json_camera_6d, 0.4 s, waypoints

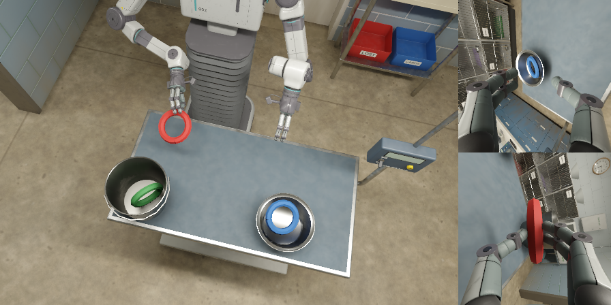R -206 -172 1411, 8 99 -12, -24 -10 -97, 21, tips 0 -19 144, 12 20 146, -12 20 146. L 189 -71 1267, -19 88 45, 13 -43 89, 54, tips 0 37 146, 12 -34 147, -12 -35 146. Camera 1445, 5 -40 -91
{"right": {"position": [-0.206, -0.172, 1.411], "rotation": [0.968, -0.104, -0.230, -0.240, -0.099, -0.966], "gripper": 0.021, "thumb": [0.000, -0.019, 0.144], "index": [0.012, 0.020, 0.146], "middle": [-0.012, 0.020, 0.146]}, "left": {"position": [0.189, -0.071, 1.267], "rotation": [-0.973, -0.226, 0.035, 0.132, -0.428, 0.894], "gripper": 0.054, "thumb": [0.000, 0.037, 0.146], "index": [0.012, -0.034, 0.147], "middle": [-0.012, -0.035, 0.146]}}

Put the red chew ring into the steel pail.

{"right": {"position": [-0.256, -0.128, 1.272], "rotation": [0.809, 0.159, -0.566, -0.570, -0.022, -0.821], "gripper": 0.007, "thumb": [0.000, 0.010, 0.130], "index": [0.012, -0.004, 0.136], "middle": [-0.012, -0.004, 0.136]}, "left": {"position": [0.189, -0.071, 1.267], "rotation": [-0.973, -0.226, 0.036, 0.132, -0.428, 0.894], "gripper": 0.054, "thumb": [0.000, 0.037, 0.146], "index": [0.012, -0.034, 0.147], "middle": [-0.012, -0.035, 0.146]}}
